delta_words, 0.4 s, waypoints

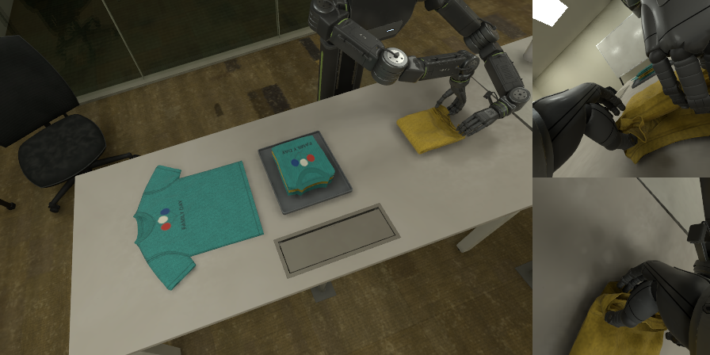R 624 953 917, -50 85 -15, 86 50 -4, 41, tips 13 12 105, 18 66 106, 4 66 105, -10 66 102, -23 67 92. L 658 954 796, -59 79 -16, 67 59 44, 41, tips 12 -12 104, 18 -66 105, 3 -66 105, -11 -66 102, -23 -68 92. Base. Camera 997, -8 83 55, 100 10 0

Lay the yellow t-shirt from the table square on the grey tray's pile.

R right 23 up 19 away 6 tipaway 3 tipright 9 open 1t500500500i500499500m500500500r500500500l500500500 L right 27 up 19 away 7 tipaway 1 tipright 5t500500500i500500500m500500501r500500500l500500500 B500500500
